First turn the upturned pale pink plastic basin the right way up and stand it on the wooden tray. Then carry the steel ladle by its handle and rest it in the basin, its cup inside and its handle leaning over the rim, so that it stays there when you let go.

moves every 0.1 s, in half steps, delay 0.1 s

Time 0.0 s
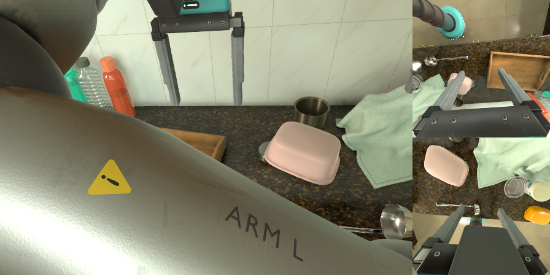C541 R600577358500600499599500486080e645527309 L495554333500600501401500514080e473513272

hold
L502506503503498498500
L505514513509496495500
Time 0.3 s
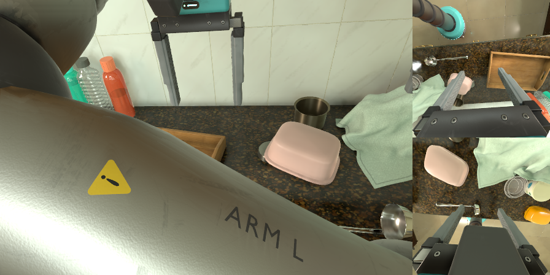C541 R600577358500600499599500486080e645527309 L495554333501600501401500514080e473513272

L511528523517494490500
L520544537528488484500
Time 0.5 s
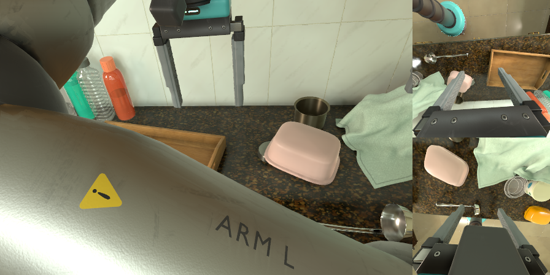C541 R600577358500600499599500486080e645527309 L495556335503600506401502512080e472515271

L524554544533486478500
L526554545531484475500
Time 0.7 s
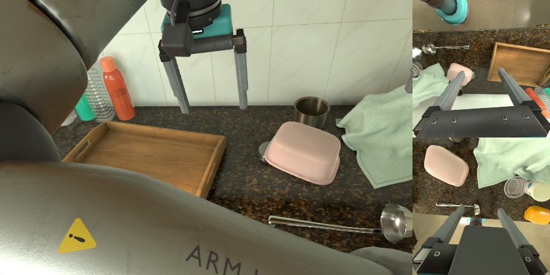C541 R600577358500600499599500486080e645527309 L497560338507599514401506509080e469520270

L530552543529484474500
L532546539524486477500e483656531
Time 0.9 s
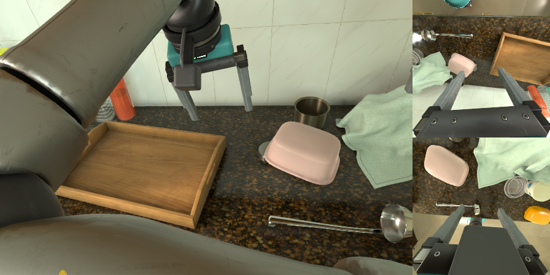C541 R600577358500600499599500486080e645527309 L500566343516595526401515504080e465531269

L531540533519488477500e503658540
L523538528516486476500e512628516
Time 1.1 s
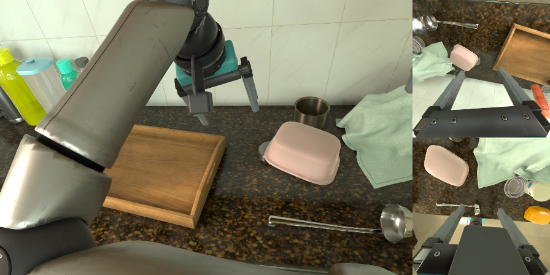C541 R600577358500600499599500486080e645527309 L504572349524589538403526500080e462548272

L522540526517484474500e515602494
L532548530518480464500
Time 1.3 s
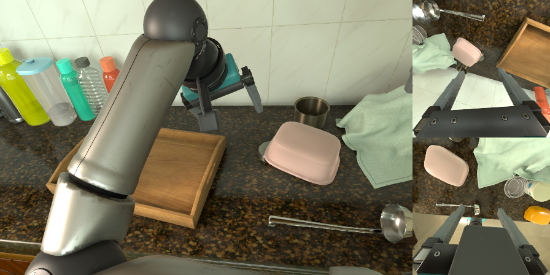C541 R600578358500600499599500486080e645527309 L506576351529586543406533498080e464563275

L540558537519478454500
L541558538518476452500
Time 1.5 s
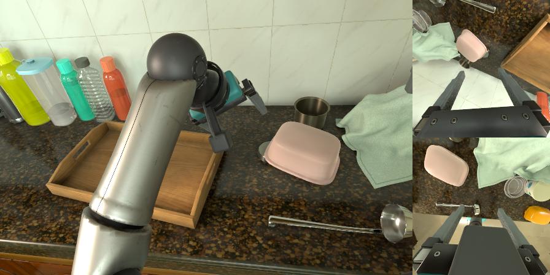C541 R600577358500600499599500486080e645527309 L510582355538575553413549493080e466574274

L541556534516474451500
L539554531515472450500
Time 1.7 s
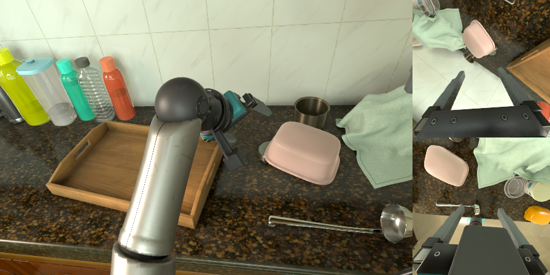C541 R600578358500600499599500486080e645527309 L514587359544567560422561490080e472588271

L539556531513472451500
L539558531511472452500
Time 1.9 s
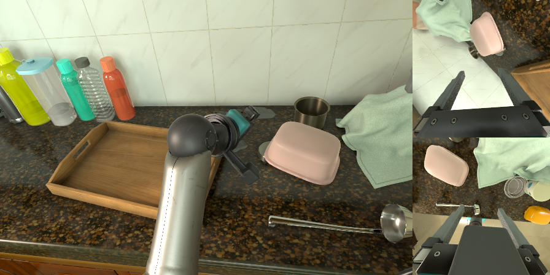C541 R600577358500600499599500486080e645527309 L519595363550551570440579485080e480600266

L538562529510472454500
L538568529512472458500
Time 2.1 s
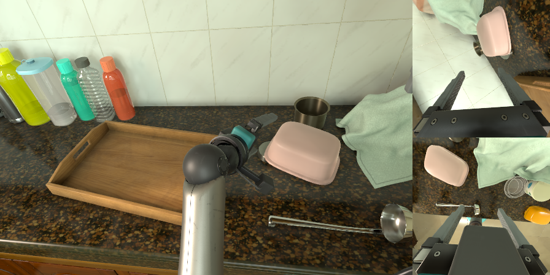C541 R600577358500600499599500486080e645527309 L523601366550539577457589483080e489609262

L538574529513474462500
L538580529513478471500
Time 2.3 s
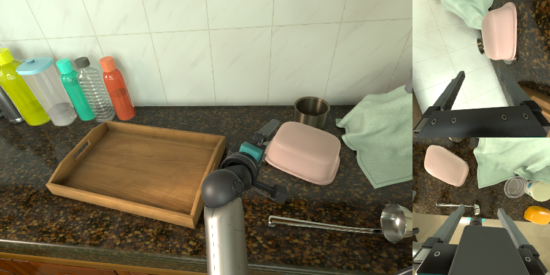C541 R600577358500600499599500486080e645527309 L527609370547527584474595484080e501617258

L534580526512484481500
L529578522507490489500
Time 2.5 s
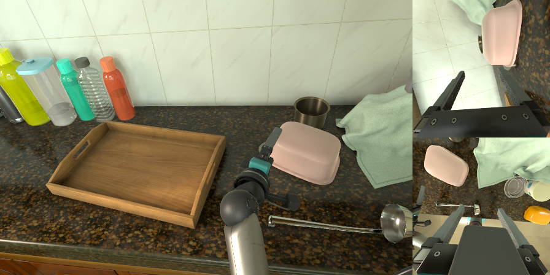C541 R600577358500600499599500486080e645527309 L531618373543519588484598487080e511621254

L525572518504494495500
L517560513
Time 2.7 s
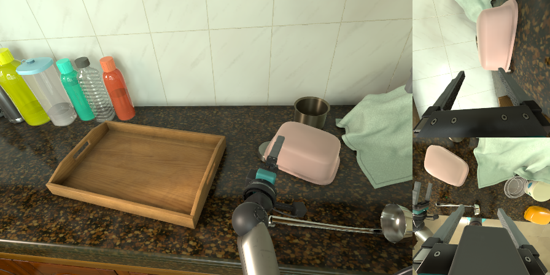C541 R600577358500600500599500486080e645527309 L534627375541515590488599489080e517623254

L512548509
L506532506500500500500
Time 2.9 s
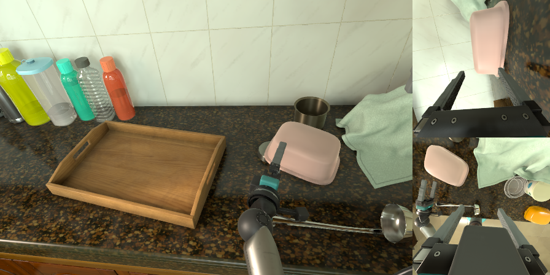C541 R600577358500600500599500486080e645527309 L536633377540514590488599490080e519623254

L505518504
L503508501
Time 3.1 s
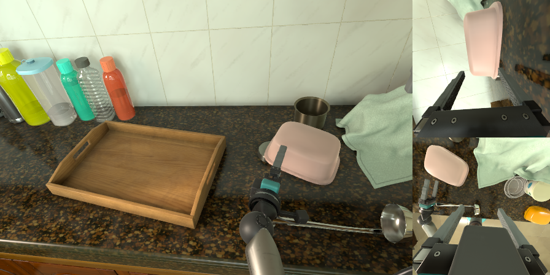C541 R600577358500600500599500486080e645527309 L536635377540514591488599490080e520623255

L500502500
hold
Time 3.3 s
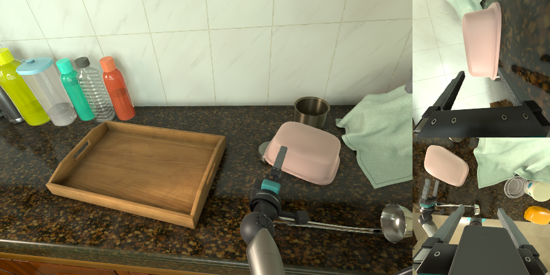C541 R600577358500600499599500486080e645527309 L537636377540514590488599490080e520623256

hold
L500504504
L500506512500502500500
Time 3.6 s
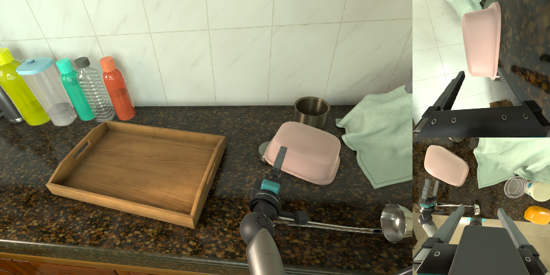C541 R600577358500600499599500486080e645527309 L537636377540514590488599490080e520623256

L500510516
L501510518501502502500
